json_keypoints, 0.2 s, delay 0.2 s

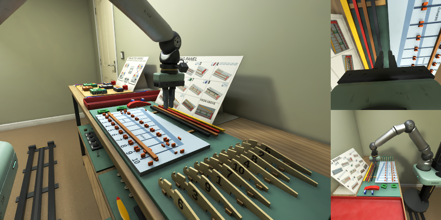R 616 67 81, -1 0 -100, -100 1 1, 13. Camera 265 -420 250, 54 78 -30, 82 -57 1
{"arm": {"points": [617.1, 67.3, 201.0, 632.4, 66.8, 80.9, 599.3, 67.1, 81.2]}}

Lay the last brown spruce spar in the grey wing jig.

{"arm": {"points": [659.7, 67.5, 180.3, 675.9, 67.2, 60.2, 642.9, 67.6, 60.3]}}
